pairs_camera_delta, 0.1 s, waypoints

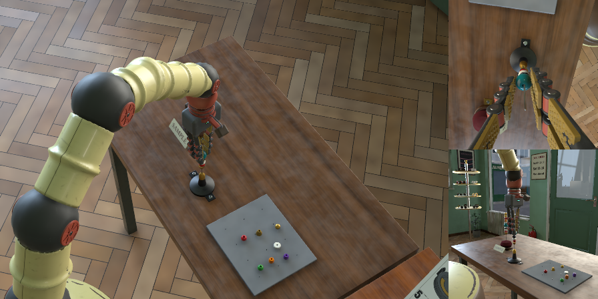R -59 5 1776, -2 60 80, -75 52 -41, 24. Camera 1602, 2 -59 -81

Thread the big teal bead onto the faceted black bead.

position x=+0 y=+0 z=+0 rotation rx=+0.4 ry=+0.0 rz=-0.1 grip=+14
